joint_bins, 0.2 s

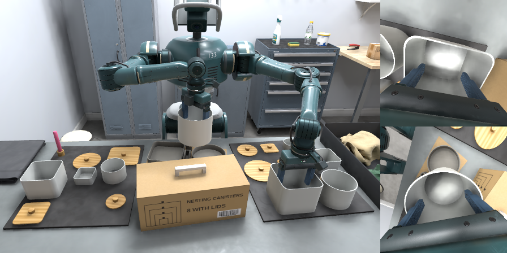R joints 95 21 -83 112 -82 97 -39, 356 -25 213, -1 -1 -100, 76 65 -1, 99. L joints 91 38 -103 63 -84 79 -151, 583 298 90, 0 0 -100, 7 -100 0, 88. Torso joints 429. Base. Camera 1257 -84 696, -87 4 -49, 4 100 0

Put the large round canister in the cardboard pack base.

121 105 120 125 118 120 138 234 128 128 128 128 128 128 128 204 128 128 128 128
